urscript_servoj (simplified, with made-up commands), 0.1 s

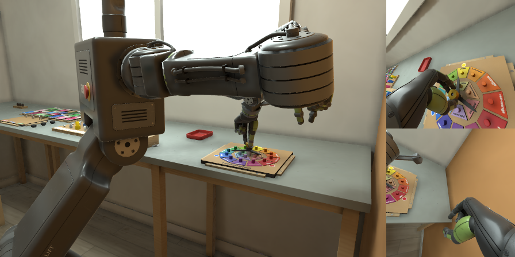R joints 98 80 -83 128 72 -76 50, 426 -310 221, 1 0 -100, 100 0 1, 13, tips 15 27 124, 15 67 125, 7 44 74, -10 40 66, -22 39 60. L joints 83 -1 -97 74 61 -109 137, 504 -2 67, 0 0 -100, -46 -89 0, 20, tips 15 -28 124, 24 -64 126, 6 -63 124, -10 -41 61, -21 -40 55. Torso joints 389. Base. Camera -198 -805 372, 48 84 -23, 87 -50 0
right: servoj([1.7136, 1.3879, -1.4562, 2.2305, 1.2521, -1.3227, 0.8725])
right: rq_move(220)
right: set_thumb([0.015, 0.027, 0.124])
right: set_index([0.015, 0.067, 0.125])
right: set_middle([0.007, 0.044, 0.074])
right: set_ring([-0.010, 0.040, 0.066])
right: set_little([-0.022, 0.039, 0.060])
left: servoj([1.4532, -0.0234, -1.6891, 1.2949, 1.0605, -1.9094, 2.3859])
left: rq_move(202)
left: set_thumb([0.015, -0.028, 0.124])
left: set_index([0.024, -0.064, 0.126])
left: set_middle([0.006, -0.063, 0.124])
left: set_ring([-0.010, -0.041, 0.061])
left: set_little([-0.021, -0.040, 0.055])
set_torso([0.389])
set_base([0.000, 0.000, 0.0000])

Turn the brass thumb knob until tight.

right: servoj([1.7125, 1.3862, -1.4573, 2.2292, 1.2506, -1.3221, 0.8730])
right: rq_move(221)
right: set_index([0.015, 0.066, 0.125])
right: set_little([-0.021, 0.038, 0.059])
left: servoj([1.5045, 0.0933, -1.7644, 1.5168, 0.9774, -1.7168, 2.1493])
left: rq_move(242)
left: set_thumb([0.016, -0.044, 0.120])
left: set_index([0.022, -0.052, 0.122])
left: set_middle([0.006, -0.057, 0.122])
left: set_ring([-0.010, -0.041, 0.059])
left: set_little([-0.021, -0.040, 0.053])
set_base([0.000, 0.000, -0.0002])
